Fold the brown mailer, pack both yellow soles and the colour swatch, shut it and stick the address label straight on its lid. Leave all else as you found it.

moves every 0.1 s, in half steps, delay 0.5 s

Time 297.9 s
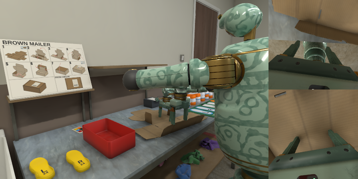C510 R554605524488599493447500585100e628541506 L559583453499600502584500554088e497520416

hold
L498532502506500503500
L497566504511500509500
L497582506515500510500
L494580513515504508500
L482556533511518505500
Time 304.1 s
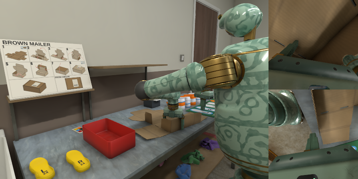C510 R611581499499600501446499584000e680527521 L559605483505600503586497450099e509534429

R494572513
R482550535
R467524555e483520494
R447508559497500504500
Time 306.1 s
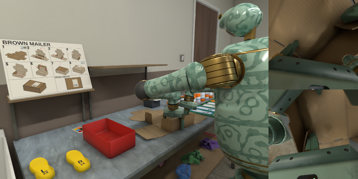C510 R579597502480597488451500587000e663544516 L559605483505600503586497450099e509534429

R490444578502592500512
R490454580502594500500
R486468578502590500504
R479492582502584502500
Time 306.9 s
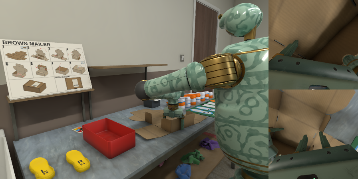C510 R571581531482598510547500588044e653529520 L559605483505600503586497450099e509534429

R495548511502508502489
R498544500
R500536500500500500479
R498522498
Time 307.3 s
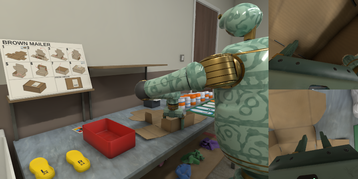C510 R565585546487597519582500558041e642529517 L559605483505600503586497450099e509534429

R496508499
R496502499
hold
hold
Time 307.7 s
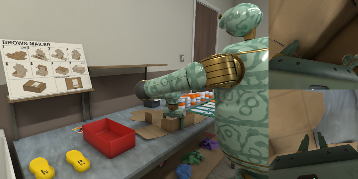C510 R565595547488597520584500554008e640533515 L559605483505600503586497450099e509534429

hold
R500500500500498500497
hold
R500500502500500500500
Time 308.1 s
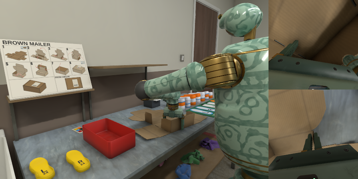C510 R564595547488597520584500554008e640534515 L559605483505600503586497450099e509534429

R500500500
R500498498
R503494494498500498497
R510488485493500495500
R516482472489500493500
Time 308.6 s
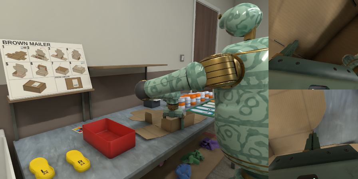C510 R564595547487597520584500555003e640534515 L559605483505600503586497450099e509534429

R522478455483498490507
R528480440476496487500
R531488433474496487507
R535502429472498486500
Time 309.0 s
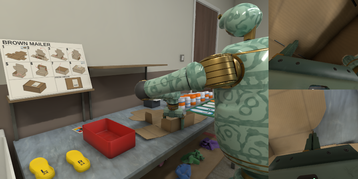C510 R566593546489597520584499554003e641533515 L559605483505600503586497450099e509533429

R535516433472498486500
R530528439474498487500
R524532454481498490500
R516532468485498492500
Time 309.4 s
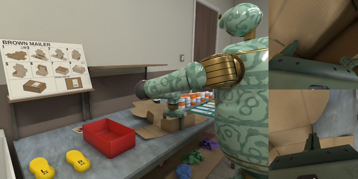C510 R573589535497600508585498553004e645531517 L559605482505600503587497450099e509533429

R508524481
hold
hold
hold
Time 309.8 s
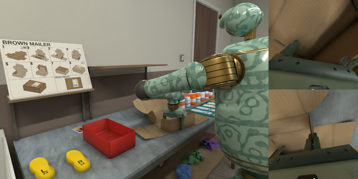C510 R578592526504600496584499554004e648532518 L559605482505600503587497450099e509534429

R503516492
R506518487
R508520485
R508520483
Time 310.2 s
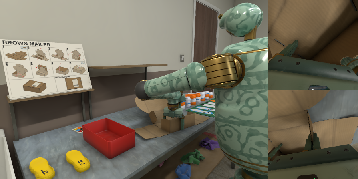C510 R579593524505600492585500553004e648532518 L559605482505600503587497450099e509534429

R506522483
R506520485
hold
hold
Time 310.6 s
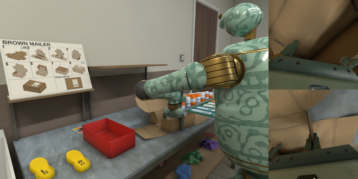C510 R581595522505600492585500553004e649533518 L559605482505600503587497450099e509534429

R499510496
hold
R499510496500496498490
R501512496504496501500
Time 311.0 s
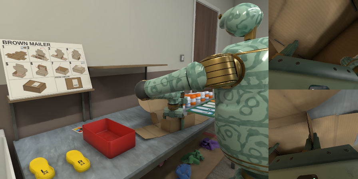C510 R582597520505600492585500553004e651534518 L559605482505600503587497450099e509534429

R501518494513498506500
R503526490526496513500
R504530487534496516500
R505532489534494516500
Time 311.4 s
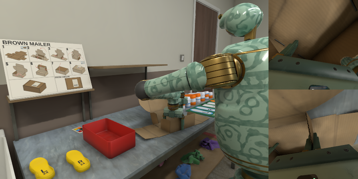C510 R582597520504600493585500553003e651535518 L559605482505600503587497450099e509534429

R505530489528496512500 L500512500497504494503
R503526490515496504500 L498498498497510494500
R501524492 L492478499499518494503
R501522492 L486452498500526498500
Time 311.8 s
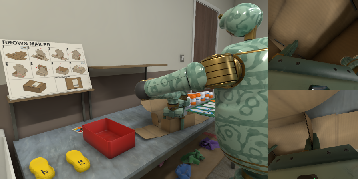C510 R583600519492599513585500553003e658538518 L559605483505600503587497450099e509534429

R501520494 L481436494503528506505
L473430495513528522500e483454496
L465432493521526536500e483450494
L456456486514518526500
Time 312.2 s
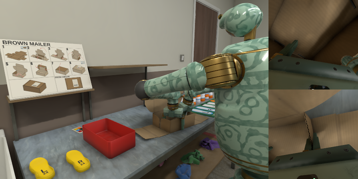C510 R583602518483595528585500553003e663541517 L559603482506600502583496445105e508533429

L451482480501510508500
L457500483496504497500
L472508490495500495500
L485520496
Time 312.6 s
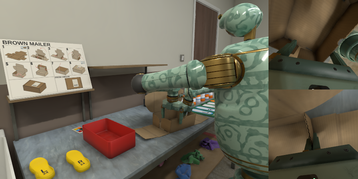C510 R583603518483595527585500553003e662541517 L552588480489599512568516429110e505523427

L494528499
L498522500
hold
hold
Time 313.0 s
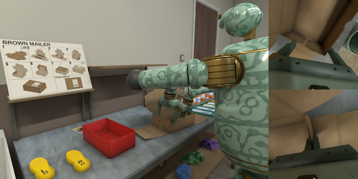C510 R583603518484595527585499553003e662541517 L545588477491599510567514427110e500521421

hold
R503520492480498483507
R506520487460498473500
R510514485442498461507
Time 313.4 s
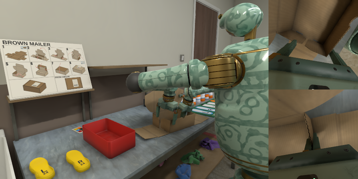C510 R583603518484595527585499553003e662541517 L545590477490599512567516427110e500523420

R510508483434498456500
R508500483440498462500
R498500500500500500500 L498500500500500500500
hold
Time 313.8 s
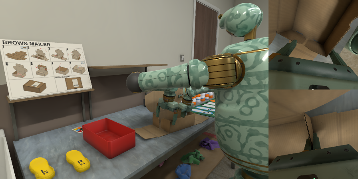C510 R584604517495600509585500553004e660540517 L544590477489599512566516427110e500523420

hold
hold
hold
L502500500
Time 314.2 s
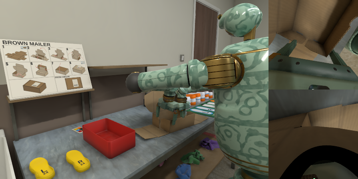C510 R585605516506599491585500553003e653538517 L544590478488598513566518427110e500523420

R500500500500500500490
R500500500502500502500 L500502500
R500500500506500503500 L498504502498500498500
R500500500509500505500 L497504504
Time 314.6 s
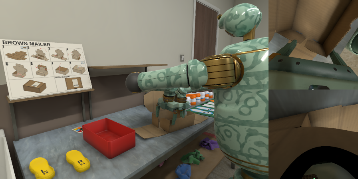C510 R585604516506599491585500553003e653538517 L544590478489599512566516427110e500523420

R498498502511500507500 L497506504497502496500
R496498503513498508500
R496500503515498508516
R496498503515498508500
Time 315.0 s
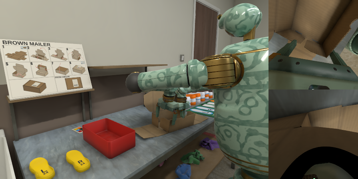C510 R585604516505600492585500553002e653538517 L544590478490599511566516427110e500523421

R496494503515498508518
R495472505513500508500 L498506500
R493440505511502507521
R490410503507504507500
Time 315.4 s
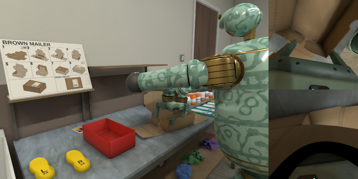C510 R585604516502600497585500553003e655538517 L544590478491599511566515426110e500523420

R496404503503504506512
R509416507
R530440516498502500519
R558470527494502499500
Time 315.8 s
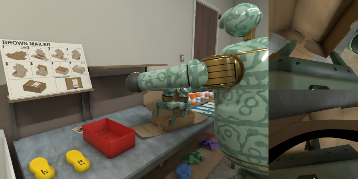C510 R584598517500600503586498552024e656535519 L543590479490599512566515426110e500523420

R582496538492500501511
R588514541490500503500
R586522539491500505503
R573534533493500507500 L500504500
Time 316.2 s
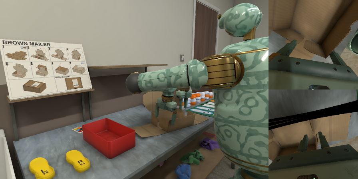C510 R588580519498600504587500550055e660524522 L543591479491599511566514426110e500524420

R562548526495500509500
R547550522495500509500
R534544516495500509500
R519528510
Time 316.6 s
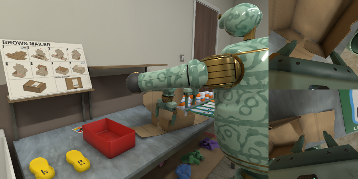C510 R604582527495600498587505549069e679525522 L543591479491599511566514426110e500524420

R506512503
hold
hold
hold
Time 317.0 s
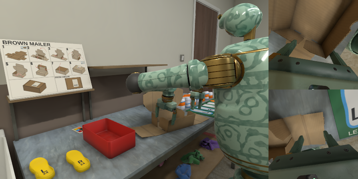C510 R615593532488599493586514549069e691530518 L544591479491599511566514426110e500524420

hold
hold
R500498498
hold
hold
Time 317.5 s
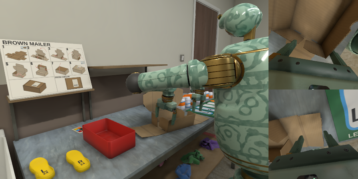C510 R616593532488599494586514549069e692531517 L544591479491599511566514426110e500524420

hold
R502510498 L500506500
R501522496498502502500 L500508500
R503532496497504504500 L500510500
R505540495497506504500 L498510500
R503536496498506502500 L496506501
R501526496 L496506503
R501514496 L496506503
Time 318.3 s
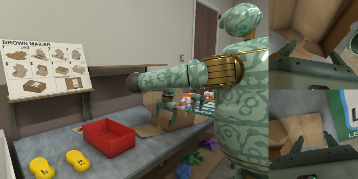C510 R616595532488599494586514549069e692532517 L544591479491599511566515426110e500524420

R502504498500500502500
R500500500
L500506498498500498493
hold
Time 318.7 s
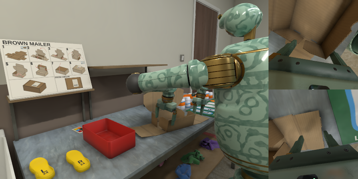C510 R617602531485599492588517545069e693535515 L543591479490599512566515426110e500524420

L502508498496500499500
hold
hold
R494476499501502496497
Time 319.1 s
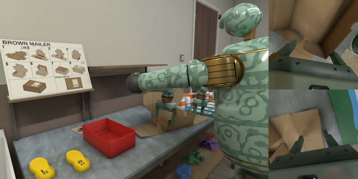C510 R617604531484598492587518545069e694535515 L543591480490599512566515427103e500524420

R488450498503502494491
R479430497507500491500
R469422492509500489488
R454424486511502489500
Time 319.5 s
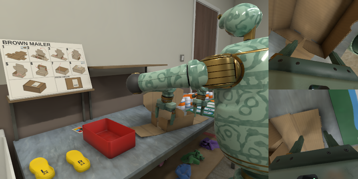C510 R617604531484598492587518545069e694535515 L543591480490599511566515427103e500524421

R437434478511500490488
R420448474511500492500 L499504496
R412464475509500495493
R412486477508500499500
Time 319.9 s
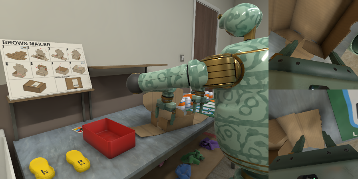C510 R614592530489599496589511545048e689529519 L543591480490599511566515427103e500524421

R419502483506500501497
R438516490504500501500
R457528496504500503500
R478550499e483538490
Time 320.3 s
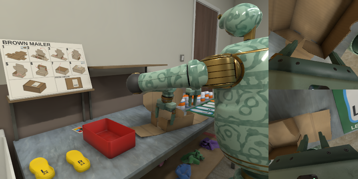C510 R599579525496600504589502545029e671523523 L543591480490599511566515426103e500524421

R490566503e492550487
R496564503
R498550500500500500497
R500528500
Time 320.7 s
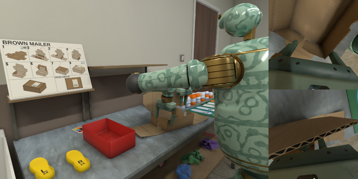C510 R583582522496600509589500545026e657525522 L543591480490599511566515426103e500524421

R500510500
hold
R500500500500500500489
hold
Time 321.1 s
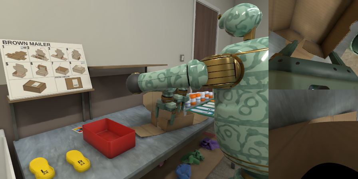C510 R581593523495599509589500545026e656534519 L543591480490599511566515426103e500524421

R500498498500500500488
R500500498
hold
R502506502
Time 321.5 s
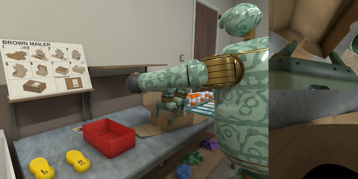C510 R581596523495599509589500545012e656535519 L543591480490599511566515426103e500524421

R502510502
R502516502 L500500498500502500500
R502520502 L498496500503506504500
L494490503505506505500
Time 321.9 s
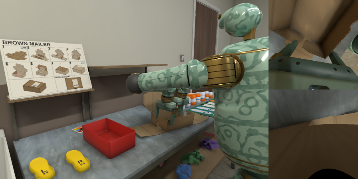C510 R581596522495600509589500545002e656535519 L543591480490599511566515426103e500524421

L495486505507506505507
L495488509504504503500
L495492509
L495496511
L495500511
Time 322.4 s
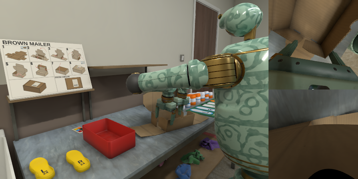C510 R581596522495600509589500545002e656535519 L543591479489599513564517425103e500524420

L497504506497500496500
L499508504493500495500
L499512504493500495500
L499514504493500495500
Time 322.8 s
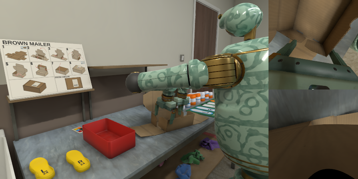C510 R581596522495600509589500545002e656535519 L542589480487598516562521424110e500523420

hold
hold
R502518500494500497505
R502518500487500492500
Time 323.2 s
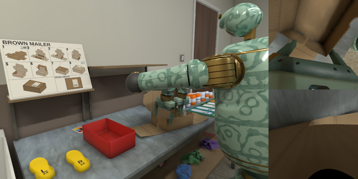C510 R581596522495600509589500545002e656535519 L541590481490599513562516423109e500524421

R504516497476500487500
R503514496470500484500
R503514496468500484500
R503514496468500484500
